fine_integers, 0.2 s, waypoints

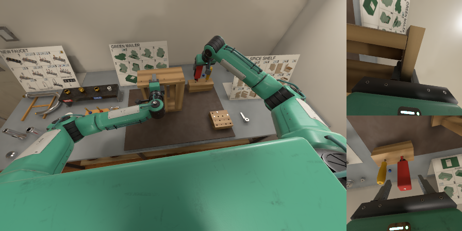R 747 -284 232, 49 -1 -87, 2 100 0, 75. L 638 15 277, 100 -1 0, 0 0 100, 18. Base. Head -9 58. Camera 125 -10 706, 52 -8 -85, -15 -99 0
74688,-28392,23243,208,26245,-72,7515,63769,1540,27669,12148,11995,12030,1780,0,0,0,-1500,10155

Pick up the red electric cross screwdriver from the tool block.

74813,-28438,23021,209,26244,-66,7515,63754,1366,27790,12050,11936,12001,0,4,0,3,-1492,10152
